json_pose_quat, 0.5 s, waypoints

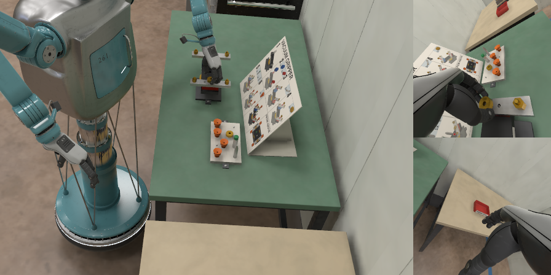R 338 -455 1153, 0 0 -100, 100 0 0, 96, tips 15 -12 123, 21 106 124, 4 106 125. L 373 303 982, 0 0 -100, -89 46 0, 24, tips 16 -28 124, 21 -67 126, 4 -67 126. Base. Camera 973 -1061 2198, -27 63 -72, 88 47 8
{"right": {"position": [0.338, -0.455, 1.153], "rotation": [0.000, -0.707, -0.707, -0.001], "gripper": 0.096, "thumb": [0.015, -0.012, 0.123], "index": [0.021, 0.106, 0.124], "middle": [0.004, 0.106, 0.125]}, "left": {"position": [0.373, 0.303, 0.982], "rotation": [0.001, -0.521, 0.854, -0.001], "gripper": 0.024, "thumb": [0.016, -0.028, 0.124], "index": [0.021, -0.067, 0.126], "middle": [0.004, -0.067, 0.126]}, "base": [0.000, 0.000, 0.000]}

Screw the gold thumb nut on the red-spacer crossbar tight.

{"right": {"position": [0.339, -0.454, 1.153]}, "left": {"position": [0.373, 0.303, 0.981], "rotation": [-0.003, -0.726, 0.688, 0.001], "gripper": 0.032, "thumb": [0.016, -0.025, 0.124], "index": [0.022, -0.072, 0.126], "middle": [0.004, -0.071, 0.126]}, "base": [0.000, 0.001, 0.000]}
